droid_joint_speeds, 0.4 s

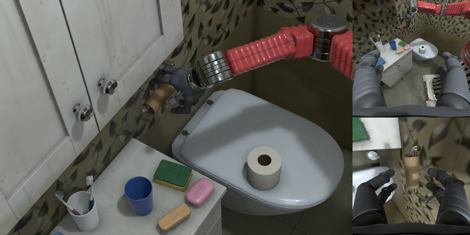R joints 34 73 -18 106 41 -83 65, 561 -595 401, 47 -44 -77, 52 -56 64, 69, tips 18 -43 146, 18 43 147, -18 43 147, -18 -43 147. L joints 61 36 -18 115 -73 85 -117, 471 88 605, 0 -90 -43, -100 2 -5, 126, tips 18 74 147, 18 -74 147, -18 -74 147, -18 74 147. Torso joints 288. Camera 638 432 1614, -6 -61 -79, -98 18 -7

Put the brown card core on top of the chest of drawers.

[0.06, -0.03, -0.03, -0.04, -0.01, -0.05, -0.06, 0.45, 0.000, 0.000, 0.000, 0.000, 0.000, 0.000, 0.000, 0.000, 0.000, 0.000, 0.000, 0.000, 0.00, 0.00, 0.00, 0.00, 0.00, 0.00, 0.00, 0.00, 0.000, 0.000, 0.000, 0.000, 0.000, 0.000, 0.000, 0.000, 0.000, 0.000, 0.000, 0.000, 0.000]
